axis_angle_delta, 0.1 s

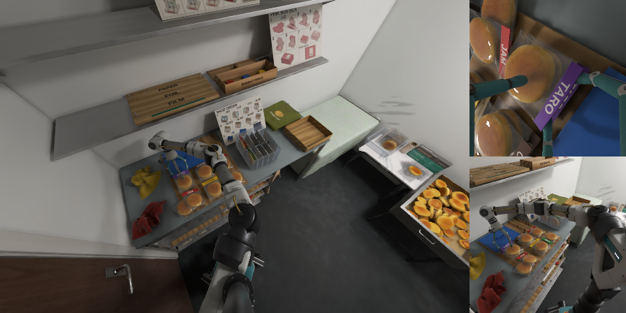R 551 -400 59, -40 30 -87, 68 -53 -50, 74, tips 0 -41 200, 39 23 200, -38 22 200. Base. Head -68 56. Camera 20 -76 1054, 20 -51 -84, -93 -37 0

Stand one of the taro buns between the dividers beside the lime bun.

position: 0.1 0.0 0.3; gripper: 5.4; thumb: 0.0 1.2 0.0; index: -1.0 -0.6 0.0; middle: 1.0 -0.6 0.0
base: 0.0 0.0 0.0
head: 0.1 0.0
